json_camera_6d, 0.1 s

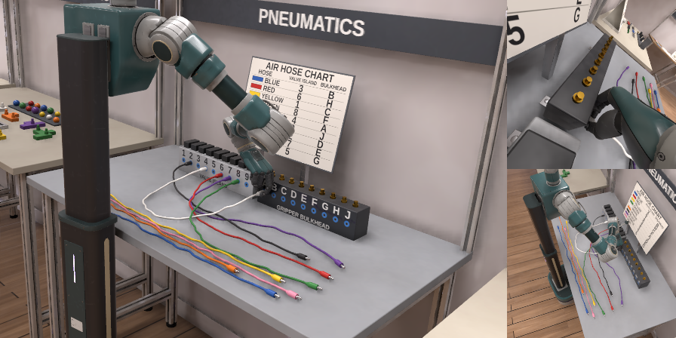R 22 69 1841, -6 92 39, 72 31 -62, 9, tips 13 38 124, 23 62 125, 7 61 125, -10 43 56, -22 42 51. Base. Camera 714, 6 -94 -32
{"arm": {"position": [0.022, 0.069, 1.841], "rotation": [0.687, -0.251, 0.682, 0.725, 0.309, -0.616], "gripper": 0.009, "thumb": [0.013, 0.038, 0.124], "index": [0.023, 0.062, 0.125], "middle": [0.007, 0.061, 0.125], "ring": [-0.010, 0.043, 0.056], "little": [-0.022, 0.042, 0.051]}, "base": [0.000, 0.000, 0.000]}

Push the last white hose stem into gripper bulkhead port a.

{"arm": {"position": [0.020, 0.072, 1.836], "rotation": [0.673, -0.213, 0.709, 0.734, 0.312, -0.603], "gripper": 0.010, "thumb": [0.013, 0.037, 0.124], "index": [0.023, 0.062, 0.125], "middle": [0.008, 0.062, 0.125], "ring": [-0.010, 0.043, 0.056], "little": [-0.021, 0.041, 0.052]}, "base": [0.000, 0.000, 0.001]}
